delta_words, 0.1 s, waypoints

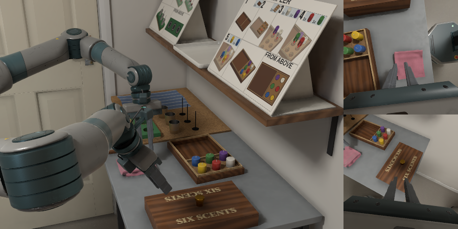R -31 591 916, 42 85 32, 60 0 -80, 25. L -99 680 1295, 7 98 -20, -95 0 -32, 25. Base. Camera 751, 0 39 92, 100 1 0

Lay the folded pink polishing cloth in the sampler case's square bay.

R near 1 L right 3 down 8 away 2 tipnear 1 open 16 B500500500
